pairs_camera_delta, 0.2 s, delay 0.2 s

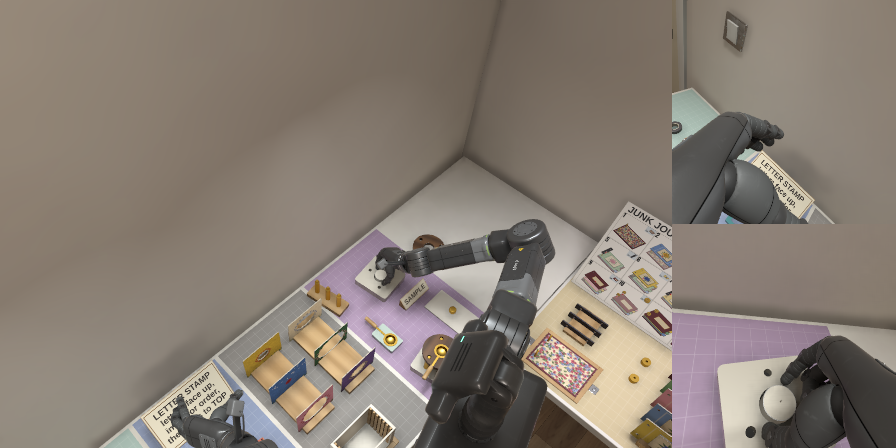R 139 153 1793, -27 66 71, -25 -75 60, 28, tips 14 17 124, 15 76 125, 6 45 64, -10 42 57, -22 41 52. L -253 350 1169, -7 -31 95, 99 -16 2, 96, tips 15 12 123, 21 -106 124, 4 -106 125, -13 -107 122, -28 -104 102. Base. Camera 2336, 1 -62 -78

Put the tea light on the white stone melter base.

R: position x=-1 y=-8 z=-10 rotation rx=-0.1 ry=+0.3 rz=+0.4 grip=+4 thumb thumb_x=+0 thumb_y=-1 thumb_z=+0 index index_x=+0 index_y=+3 index_z=+0 middle middle_x=+0 middle_y=-1 middle_z=+9 ring ring_x=+0 ring_y=-1 ring_z=+6 little little_x=+0 little_y=-1 little_z=+5 | L: position x=+0 y=+0 z=+0 | base forward=+0 left=+0 turn_left=+0.0
